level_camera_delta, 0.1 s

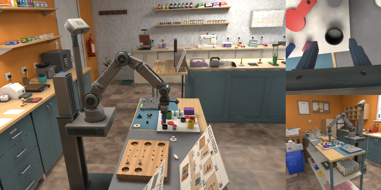R 126 723 1465, 0 100 0, -17 0 -99, 55. Base. Camera 814, -1 34 94, 100 4 0

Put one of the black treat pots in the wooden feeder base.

R500521498 B500500500
